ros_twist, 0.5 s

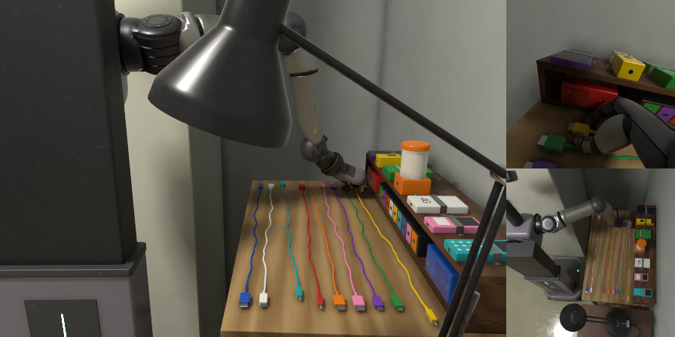R 299 -625 13, 55 -20 -81, -35 -94 0, 13, tips 13 22 105, 13 57 106, 5 36 62, -8 34 55. Base. Camera -808 -349 392, 96 1 -28, 0 -100 -1

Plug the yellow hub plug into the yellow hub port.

twist: {linear: {x: -0.006, y: 0.006, z: -0.002}, angular: {x: 0.00, y: 0.00, z: 0.32}}
gripper: {position: 0.012}
thumb: {thumb_x: 0.000, thumb_y: 0.000, thumb_z: 0.000}
index: {index_x: 0.000, index_y: 0.000, index_z: 0.000}
middle: {middle_x: 0.000, middle_y: 0.000, middle_z: 0.000}
ring: {ring_x: 0.000, ring_y: 0.000, ring_z: 0.000}
cmd_vel: {linear: {x: 0.000, y: 0.000}, angular: {z: 0.000}}
